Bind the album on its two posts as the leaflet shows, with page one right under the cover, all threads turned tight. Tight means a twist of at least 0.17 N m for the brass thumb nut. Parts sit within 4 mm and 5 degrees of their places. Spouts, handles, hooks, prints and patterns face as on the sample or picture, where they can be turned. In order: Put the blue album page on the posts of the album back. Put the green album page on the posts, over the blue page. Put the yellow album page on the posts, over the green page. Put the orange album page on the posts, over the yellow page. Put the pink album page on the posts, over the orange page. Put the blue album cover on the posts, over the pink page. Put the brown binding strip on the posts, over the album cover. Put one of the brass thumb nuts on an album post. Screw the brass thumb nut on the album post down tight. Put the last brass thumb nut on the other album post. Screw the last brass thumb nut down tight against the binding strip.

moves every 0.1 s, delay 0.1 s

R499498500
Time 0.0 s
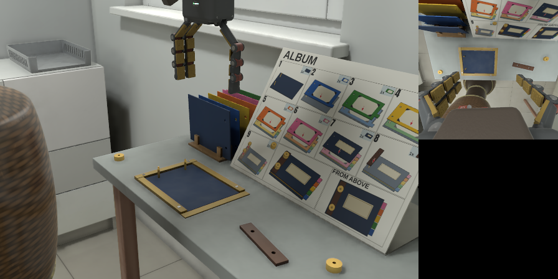C521 R502554461501600500564500423132e433408437

B503500500
R499499499 B511500500
B521500500
B526500500
B526500500
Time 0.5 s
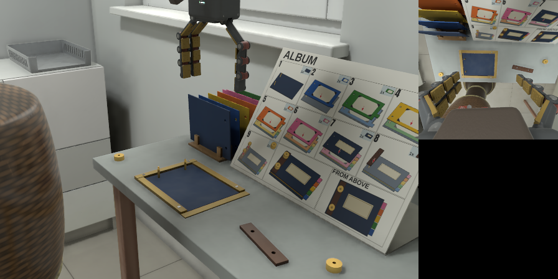C521 R507554465501600500564500423132e440408442

B520500500
hold
hold
hold
hold
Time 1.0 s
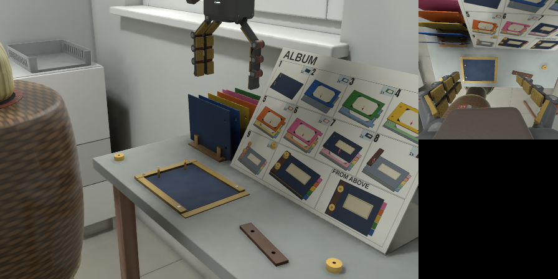C521 R510553468501600500563500423132e442408444

hold
hold
hold
hold
hold
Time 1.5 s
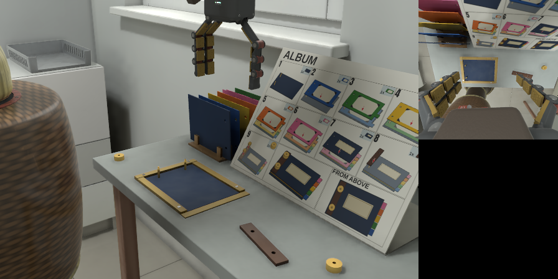C521 R511554469500600500564500423132e443408445

hold
hold
R499501500
R499507500e503510501
R499516499e503519501
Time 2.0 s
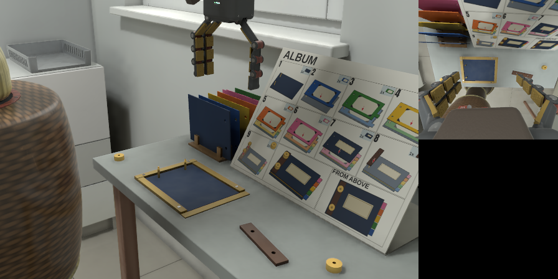C521 R511555469501600500564500423132e443409445

R499523499e504525502
R499524499e505525502
R499522500e504524502
R499518500e501522501
R499511500e498518500
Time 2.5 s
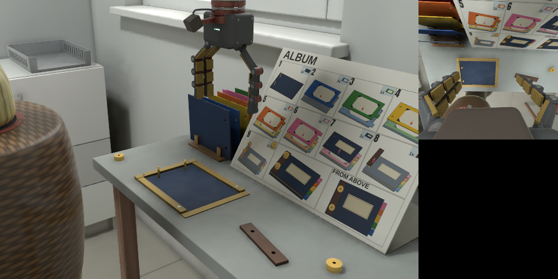C521 R511568469500600500563500423132e444421445

hold
hold
hold
hold
hold
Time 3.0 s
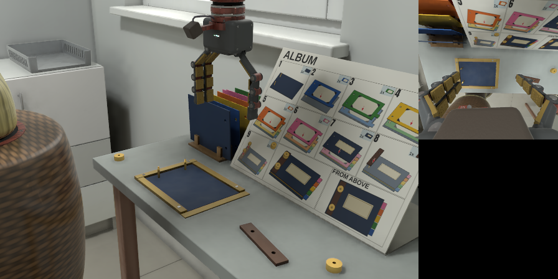C521 R511569469501600500564500423132e443423445

R496498508497497500460
R492498518493493500460
R488498530489490501460
R486498536487488501500
R485497540486486502500
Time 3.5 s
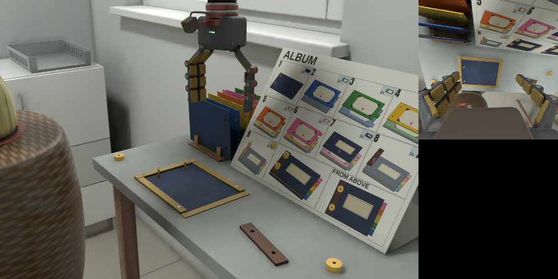C521 R507568480501599486573490432131e443424454

R484498540487486502460
R484498540487486501460
R484498539486486501460
R484498540486486501460
R484499540486487502460
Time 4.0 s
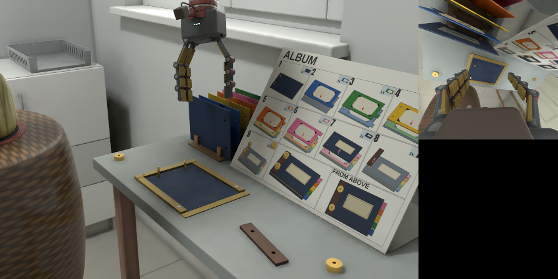C521 R499568501506592461588477458090e442431474

R484499539486487502460
R484500538486486501460
R484500538487486501460
R484500538487486501460
R485499538486486501460
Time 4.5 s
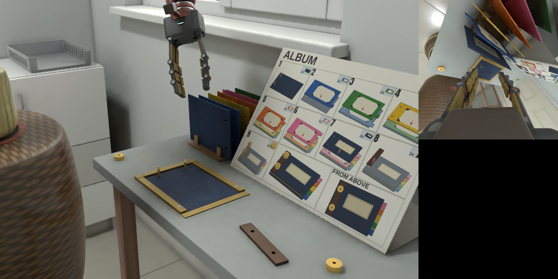C521 R490568522516580442595472488044e439443495

R485500539486486501500
R486502539486486502500
R487503538486486502500
R488508536485487501500
R491512534485487501500
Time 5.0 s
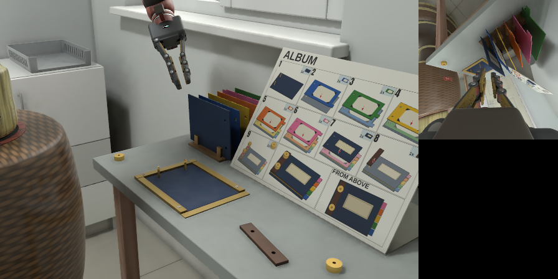C521 R482570543531563428595475519014e432460516

R495520529485486502500
R500525523486486502500
R505532512486487502500
R511534504486487502500
R514533496487488503500
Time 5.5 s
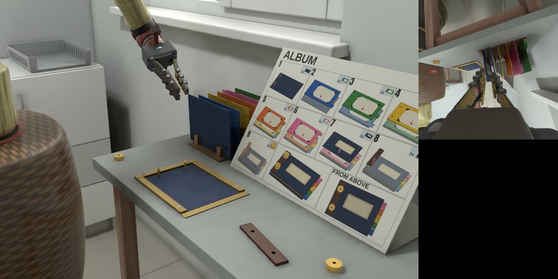C521 R483584554547543423588487546014e428485530

R515529491489490502500
R513521488492493502500
R510513488494495501500
R506505493
R501502496499498500500
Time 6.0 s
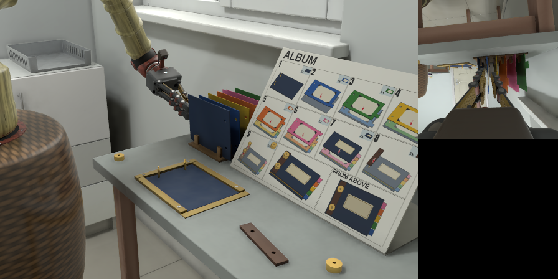C521 R489595551554534423582496557014e430496533

R500498499
hold
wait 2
R500498498
R500497497
hold
